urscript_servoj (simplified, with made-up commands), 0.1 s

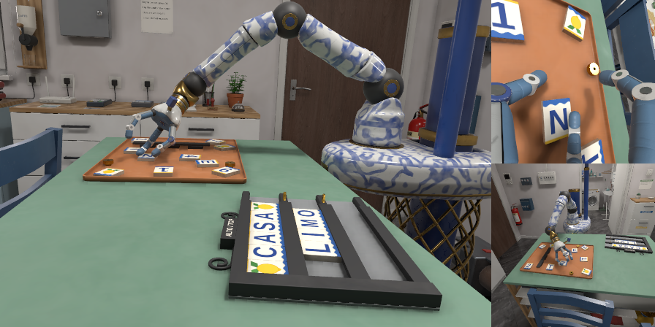R joints 0 54 -14 79 84 48 -39, 743 57 47, 53 55 -64, 81 -55 20, 74, tips 0 -46 147, 39 23 147, -37 24 146. Torso joints 545. Base. Camera 593 1081 259, -12 -96 -24, -99 12 4
servoj([-0.0041, 0.9405, -0.2433, 1.3809, 1.4718, 0.8299, -0.6768])
rq_move(122)
set_thumb([0.000, -0.046, 0.147])
set_index([0.039, 0.023, 0.147])
set_middle([-0.037, 0.024, 0.146])
set_torso([0.545])
set_base([0.000, 0.000, 0.0000])

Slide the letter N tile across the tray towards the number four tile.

servoj([0.0013, 0.8839, -0.2257, 1.4965, 1.4968, 0.8191, -0.7435])
rq_move(115)
set_thumb([0.000, -0.045, 0.147])
set_index([0.040, 0.023, 0.147])
set_middle([-0.047, 0.020, 0.147])
set_base([0.000, 0.000, -0.0002])
